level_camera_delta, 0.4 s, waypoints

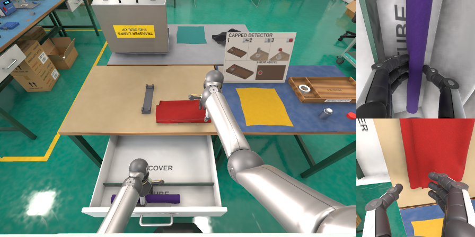R 142 656 552, -1 100 9, 0 -9 100, 55, tips 0 -38 145, 23 36 147, 0 35 147, -23 36 147. L -158 873 195, 0 97 -25, 0 -25 -97, 27, tips 0 23 145, 23 -21 147, 0 -21 147, -23 -21 147. Base. Head 0 52. Camera 1524, 0 79 62, 100 0 0

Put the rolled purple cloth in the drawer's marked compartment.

R500500500500500500501t500499500i500500500m500500500r500500500 L499503500502500500485t500481493i500509498m500511496r500510497 B500500500
